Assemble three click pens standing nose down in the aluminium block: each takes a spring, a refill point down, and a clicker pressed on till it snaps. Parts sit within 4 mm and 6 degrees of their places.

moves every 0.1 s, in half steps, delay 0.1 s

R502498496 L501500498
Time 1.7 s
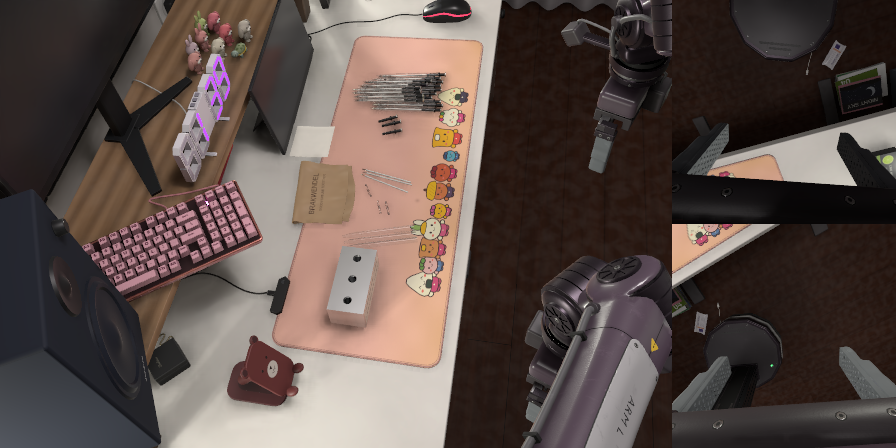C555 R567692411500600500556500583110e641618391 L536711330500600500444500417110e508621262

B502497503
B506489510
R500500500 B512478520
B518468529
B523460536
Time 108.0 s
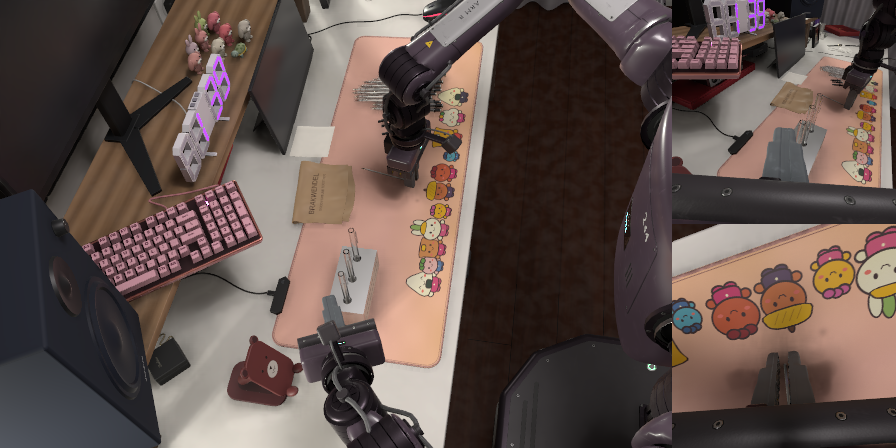C555 R495769457500600500459500409008e555666484 L461724370479534592597500523000e523675250

hold
hold
hold
hold
hold
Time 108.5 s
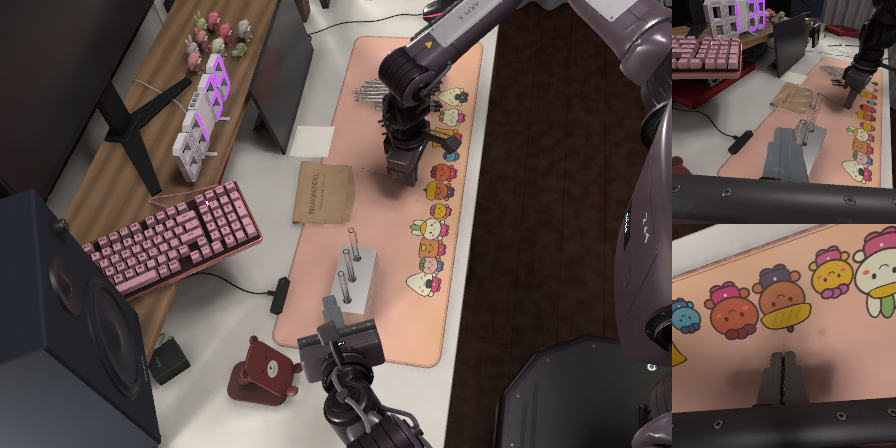C555 R495769457500600500459500409002e555666484 L461724370479534592597500523000e522675250

hold
R502476501499502502509
R502446501499508506500
R501418498496520512500
R503400495494530517500
R498394490491538522500e562480520
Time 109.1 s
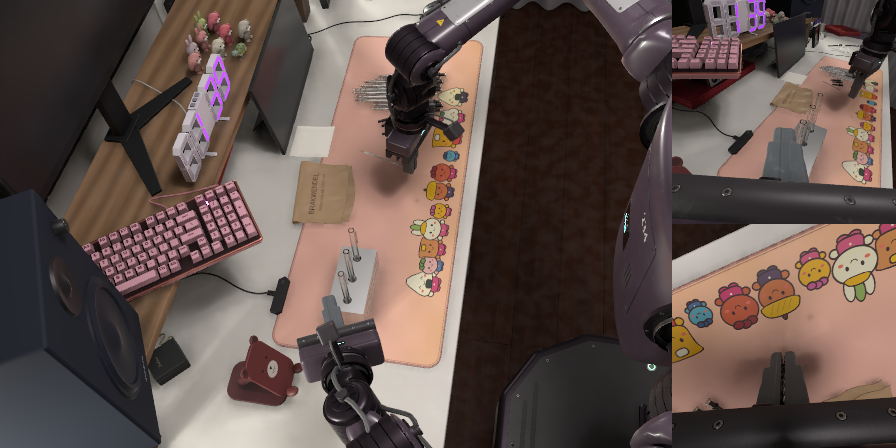C555 R495752456491600498447493415002e565662488 L461724370479534592597500523000e523675250

R495398488488542523500
R492406485486540522500
R491412482484540523500
R491420478482540522500
R490428475480538521500
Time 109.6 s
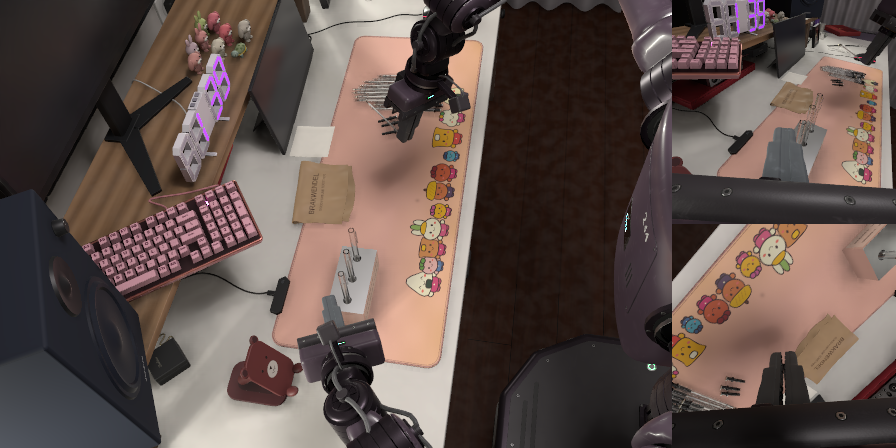C555 R492727452467594493423469445002e580662492 L461724370479534592597500523000e522675250

R486434470477538522500
R484440469475538523500
R483448467474536520500
R483454462472534519500
R482458461471534521500e511500501
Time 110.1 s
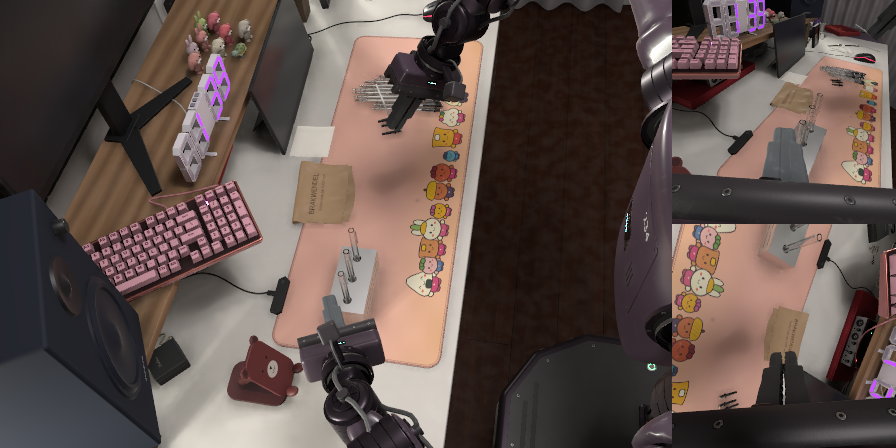C555 R488711443445583487419444485002e586663493 L461724370479534592597500523000e522675250

R480464460469534520500e508500502
R481468459468532519500e504502502
R480472456465530520500
R478476455463528519500
R480482456463526519500
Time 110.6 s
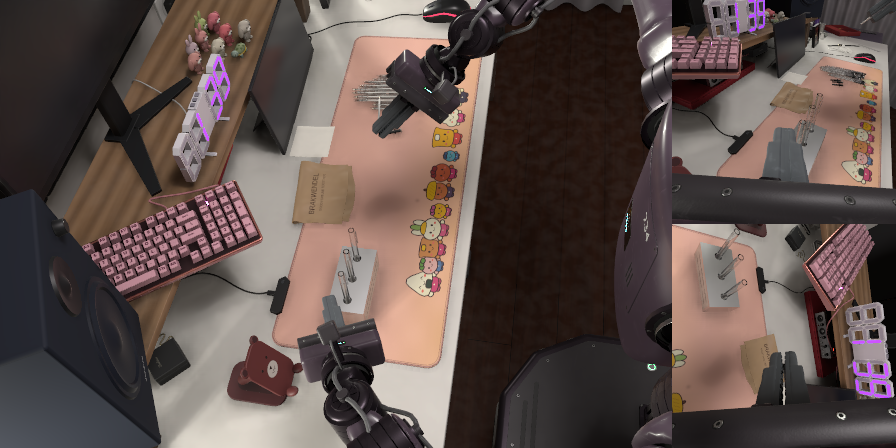C555 R481703431426565483433432529002e587664493 L461724370479534592597500523000e522675250

R480484456461524518500
R478486455461524518500
R478490455460522517500
R480494456459518519500
R481496459457516518500e480512499
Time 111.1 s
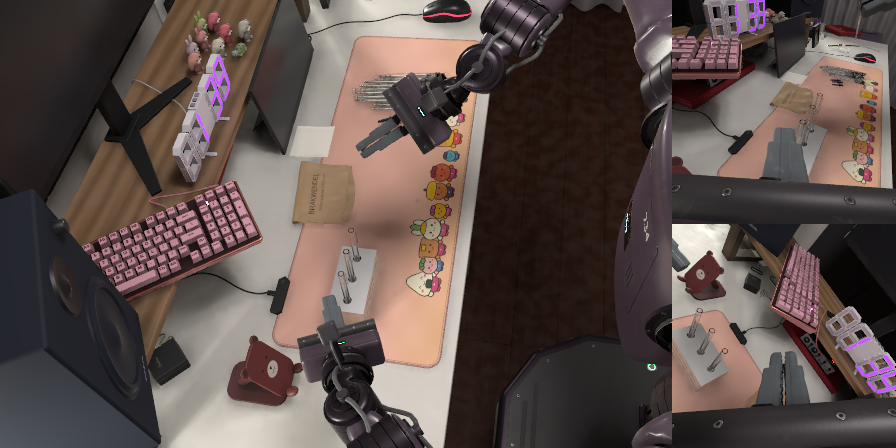C555 R475700419413544480455441567002e582666493 L461724370479534592597500523000e522675250

R484498460457516518500e479512498
R485500463457514518500e474520498
R486502466455512517500e474526498
R486504470453508517500e469530495
R488506476455506517500
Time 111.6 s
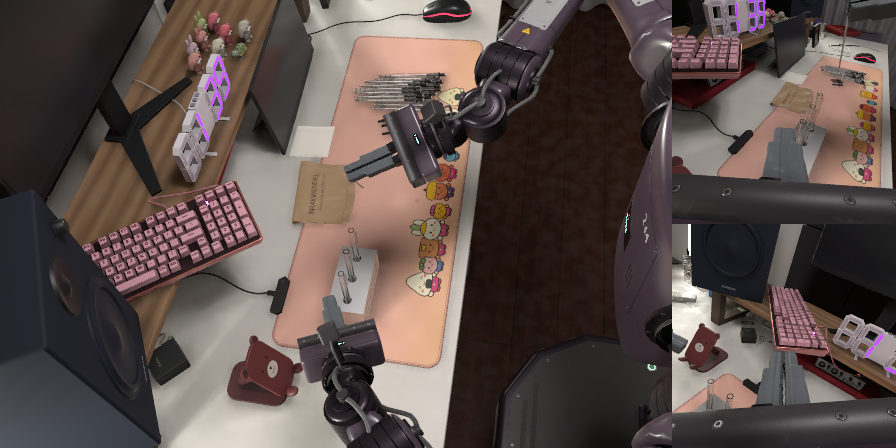C555 R469701408404518477473474593002e575672493 L461724370479534592597500523000e522675250

R492508485457506518500
R497508489460504516500
R498506495470502514500
R502504496479500510500
R503502499488500505500
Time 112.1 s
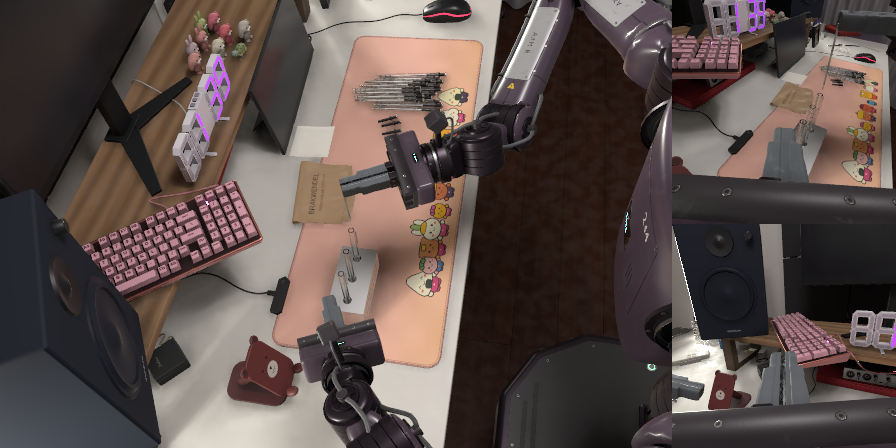C555 R468703406403501477477499597002e566681490 L461724370479534592597500523000e522675250

hold
hold
hold
R502500501502500501507
R502502501
R502506501500500500500
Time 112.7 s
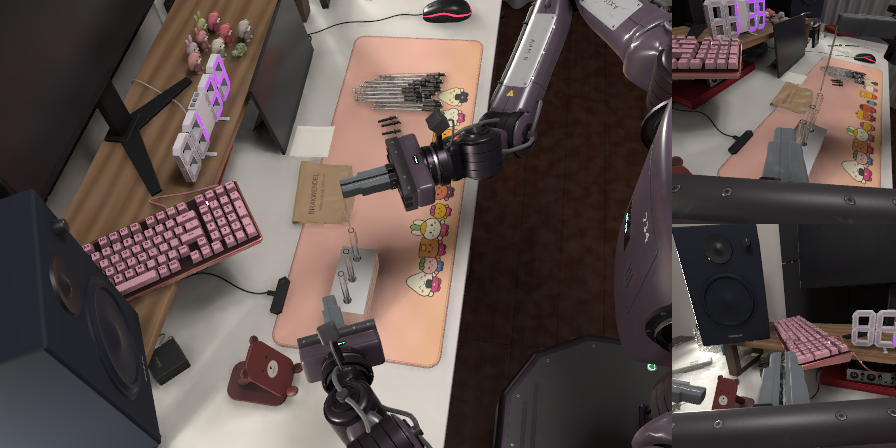C555 R468704406403500477477500597002e566682490 L461724370479534592597500523000e522675250

R502510501
R503522499e488504494
R503536499
R502550501
R504562502
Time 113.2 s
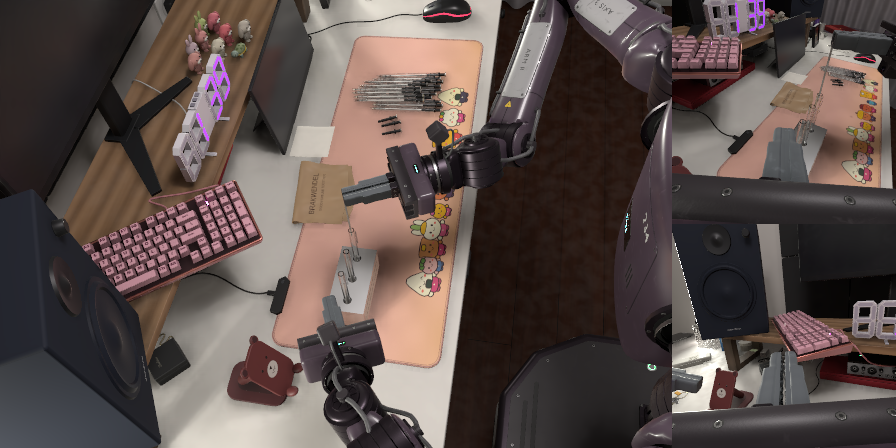C555 R468712406403500478478500597002e563686488 L461724370479534592597500523000e522675250

R504564500
R503560499e477528484
R503550499
R503538499
R502526501e505526496
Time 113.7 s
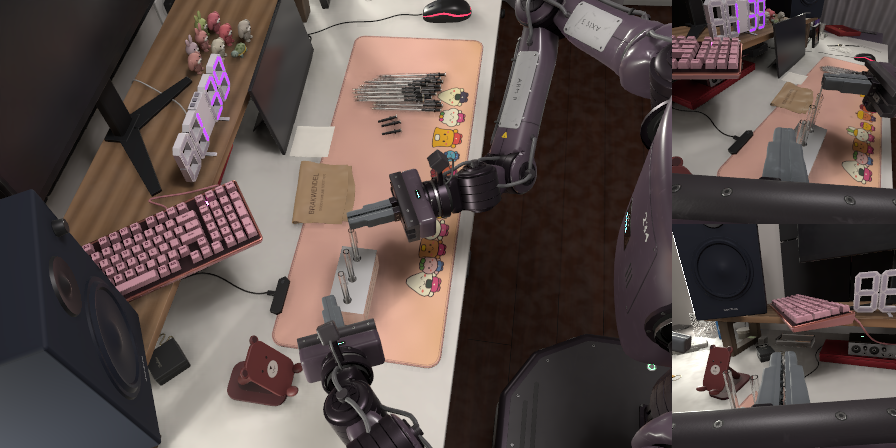C555 R468727406403500478478500597002e558693485 L461724370479534592597500523000e522675250

R502514501e509520500
hold
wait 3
R503498499500500500512
hold
hold
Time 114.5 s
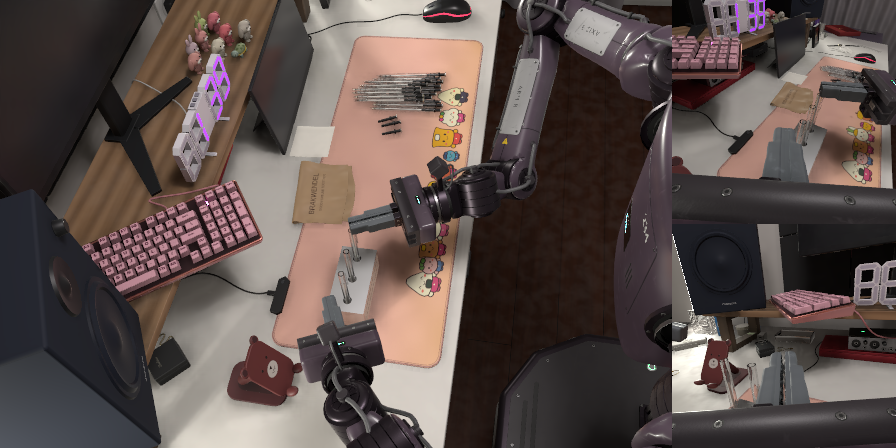C555 R468729406403500478478500597002e560696485 L461724370479534592597500523000e522676250

hold
hold
hold
R510498503505500498500
R521496506518500496500
